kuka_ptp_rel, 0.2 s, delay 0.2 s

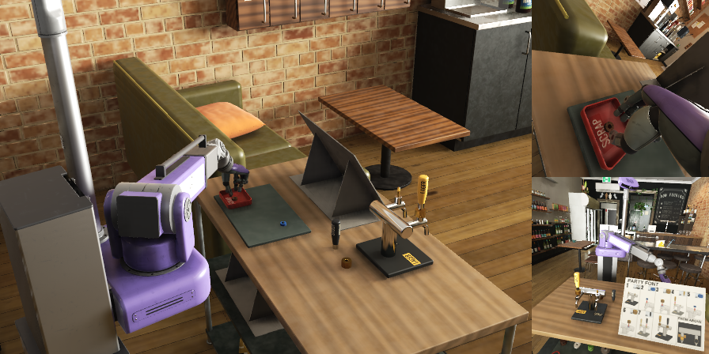R joints -49 77 157 -23 -45 39, 554 524 833, 0 0 -100, 93 37 0, 24, tips 14 28 122, 24 67 123, 6 67 123, -8 29 69, -18 31 61. Torso joints 681. Base. Camera -367 -1189 1886, 46 76 -46, 84 -54 -4

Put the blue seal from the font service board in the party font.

PTP_REL {A1 -0.02, A2 0.09, A3 0.0, A4 0.02, A5 -0.09, A6 -0.03}
GRIP(25.9)
SET_ring({ring_x 0.2, ring_y 1.2, ring_z 2.3})
